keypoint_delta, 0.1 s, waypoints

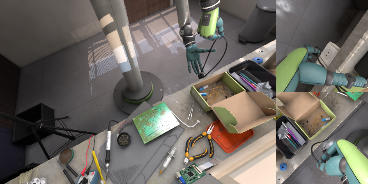R 290 388 487, 70 68 21, -48 67 -57, 0, tips 16 43 124, 17 52 126, 7 45 63, -10 43 56, -22 42 51. L 270 593 511, 17 5 -98, -21 -97 -8, 96, tips 86 15 98, 22 -118 118, 4 -153 102, -14 -120 117, -46 -109 96. Camera 1150, -15 84 52, 98 18 0

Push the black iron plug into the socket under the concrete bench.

R499500500500501499500501499t504530485i507469483m500500500r500499500l500500500 L504500485497503500497503502t500500500i500500500m500499499r500500500l500499500
